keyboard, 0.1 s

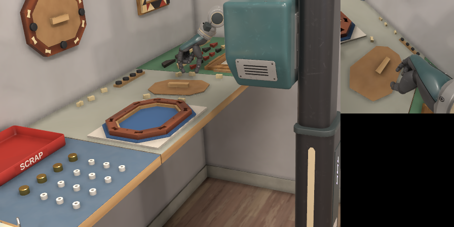R 25 522 1709, -5 99 -11, -97 -3 25, 21, tips 15 21 124, 15 72 126, 6 43 74, -10 40 66, -21 39 60. Base. Camera 577, -4 38 93, 100 9 0

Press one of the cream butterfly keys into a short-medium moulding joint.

> d3 f1 w24 i2 e3 x1
